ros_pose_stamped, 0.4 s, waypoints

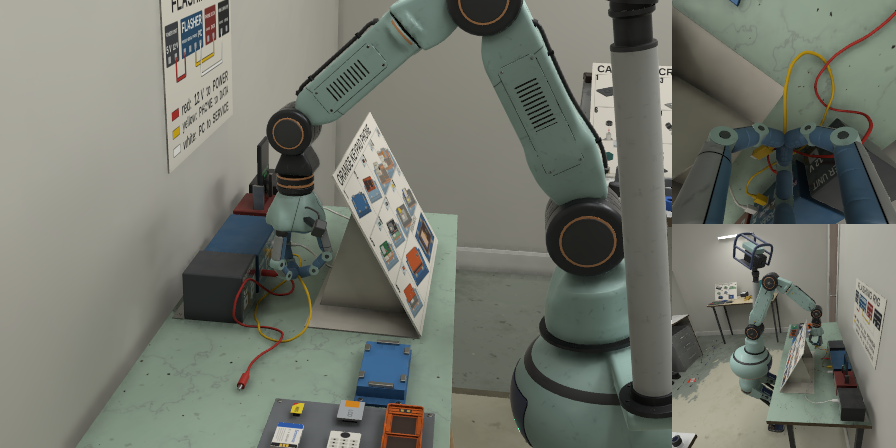R 407 -28 876, -2 1 -100, 100 7 -2, 0, tips 0 -8 132, 7 5 132, -6 4 133. Base. Camera 179 1260 1472, 12 -93 -36, -99 -14 2
pose: {position: {x: 0.4072, y: -0.0284, z: 0.8757}, orientation: {x: -0.684, y: -0.730, z: 0.004, w: 0.010}}
gripper: {position: 0.0000}
thumb: {thumb_x: 0.0000, thumb_y: -0.0077, thumb_z: 0.1324}
index: {index_x: 0.0068, index_y: 0.0049, index_z: 0.1320}
middle: {middle_x: -0.0065, middle_y: 0.0041, middle_z: 0.1326}
base: {forward: 0.0000, left: 0.0000, turn_left: 0.000}

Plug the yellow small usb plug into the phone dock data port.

pose: {position: {x: 0.4285, y: -0.1807, z: 0.8885}, orientation: {x: -0.590, y: -0.808, z: -0.007, w: -0.003}}
gripper: {position: 0.0098}
thumb: {thumb_x: 0.0000, thumb_y: 0.0079, thumb_z: 0.1195}
index: {index_x: -0.0116, index_y: -0.0064, index_z: 0.1130}
middle: {middle_x: 0.0148, middle_y: -0.0085, middle_z: 0.1116}
